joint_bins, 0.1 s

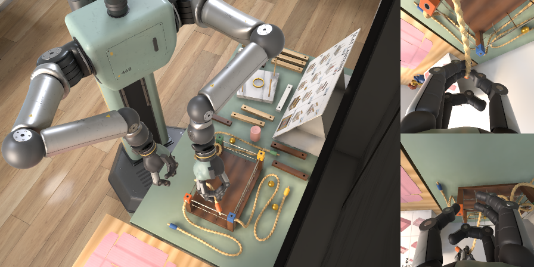R joints 112 37 -117 137 -59 -18 65, 435 -104 154, 33 19 -93, -50 86 0, 26, tips 0 -23 145, 23 24 147, 0 21 146, -23 -21 97. L joints 103 14 -99 99 -70 -17 66, 604 -36 216, 48 -16 -86, 32 95 0, 3, tips 0 12 145, 23 -1 142, 0 -9 146, -23 22 98. Torso joints 720. Base. Camera 1058 -305 1442, -46 25 -85, 55 83 -6

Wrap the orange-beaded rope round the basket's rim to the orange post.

128 128 128 128 128 128 128 52 128 128 128 128 128 128 128 128 128 128 128 128 130 127 130 125 129 126 127 1 128 128 128 128 128 128 128 128 128 128 128 128 128 128 128 128
